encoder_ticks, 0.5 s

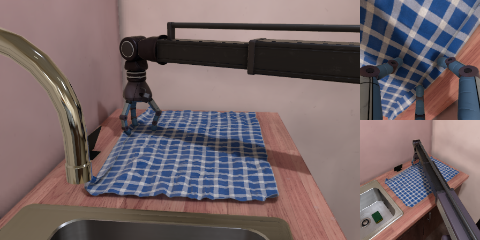R joints 74 251 251 0 -90 -26, 301 -909 17, 0 0 -100, 66 -75 0, 78, tips 0 -47 146, 41 23 146, -41 23 147. Torso joints 693. Camera 896 -37 369, -63 -71 -30, -75 66 -1
2896,251,251,2045,1025,1756,78,0,-47,146,41,23,146,-41,23,147,693

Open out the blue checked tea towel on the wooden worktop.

2898,250,250,2056,1032,1753,78,0,-47,146,41,24,147,-41,24,147,693
